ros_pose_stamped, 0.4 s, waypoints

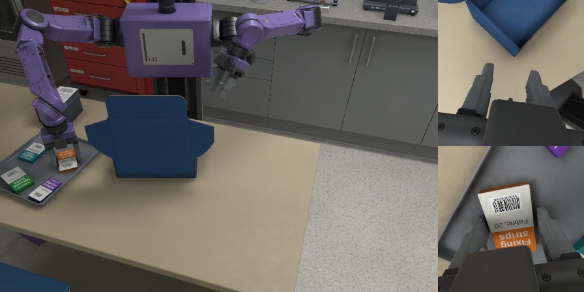R 568 -295 869, 0 0 -100, 37 -93 0, 65. L 456 189 1056, 31 -46 -83, -83 -56 0, 44. Base. Camera 1507 190 1716, -76 0 -64, 0 100 0
right_pose: {position: {x: 0.5679, y: -0.2954, z: 0.8688}, orientation: {x: 0.982, y: 0.188, z: 0.001, w: 0.001}}
right_gripper: {position: 0.0648}
left_pose: {position: {x: 0.4557, y: 0.1889, z: 1.0560}, orientation: {x: 0.845, y: -0.449, z: 0.257, w: 0.136}}
left_gripper: {position: 0.0442}
base: {forward: 0.0000, left: 0.0000, turn_left: 0.000}

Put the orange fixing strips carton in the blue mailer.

right_pose: {position: {x: 0.5680, y: -0.2950, z: 0.8685}, orientation: {x: 0.982, y: 0.188, z: 0.002, w: 0.001}}
right_gripper: {position: 0.0603}
left_pose: {position: {x: 0.4557, y: 0.1888, z: 1.0560}, orientation: {x: 0.845, y: -0.449, z: 0.257, w: 0.137}}
base: {forward: -0.0001, left: 0.0000, turn_left: 0.001}
